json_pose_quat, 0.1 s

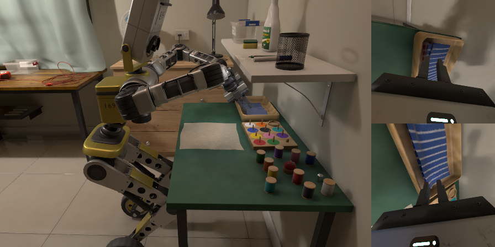R 539 93 782, 60 -4 -80, 80 -5 60, 18. L 550 281 780, 59 -3 -80, 80 -5 60, 19. Base. Camera 246 -1012 1212, -1 91 -42, 100 0 -3
{"right": {"position": [0.539, 0.093, 0.782], "rotation": [0.231, 0.691, 0.650, 0.214], "gripper": 0.018}, "left": {"position": [0.550, 0.281, 0.780], "rotation": [0.227, 0.690, 0.652, 0.217], "gripper": 0.019}, "base": [0.000, 0.000, 0.000]}

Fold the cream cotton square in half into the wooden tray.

{"right": {"position": [0.527, 0.094, 0.793], "rotation": [0.254, 0.683, 0.643, 0.237]}, "left": {"position": [0.538, 0.282, 0.792], "rotation": [0.249, 0.682, 0.645, 0.238]}}
